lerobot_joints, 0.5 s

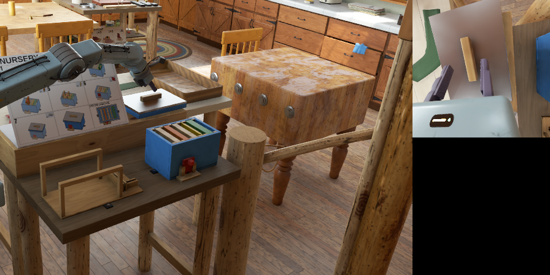R joints -5 71 28 35 -58 50 -164, 878 158 202, 61 2 -79, 3 -100 0, 55. Torso joints 580. Base. Camera -177 -1277 852, 63 65 -43, 75 -65 10
{"j1.pos": -5.0, "j2.pos": 71.0, "j3.pos": 28.1, "j4.pos": 35.3, "j5.pos": -57.8, "j6.pos": 49.6, "j7.pos": -164.3, "grip.pos": 76, "t1.pos": 580.2, "forward.pos": 0.0, "left.pos": 0.0, "turn_left.pos": 0.0}

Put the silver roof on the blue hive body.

{"j1.pos": -4.9, "j2.pos": 71.1, "j3.pos": 28.1, "j4.pos": 35.3, "j5.pos": -57.7, "j6.pos": 49.5, "j7.pos": -164.4, "grip.pos": 76, "t1.pos": 580.2, "forward.pos": 0.2, "left.pos": -2.6, "turn_left.pos": 0.0}
